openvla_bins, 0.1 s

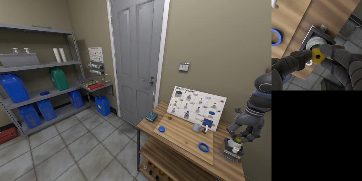R 614 279 542, 5 90 43, 98 3 -18, 13, tips 0 -19 175, 15 14 177, -15 18 177. Base. Camera 642, 0 -91 -42

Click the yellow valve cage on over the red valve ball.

128 127 128 127 128 129 1 128 128 128 128 128 128 128 128 128 128 128 128
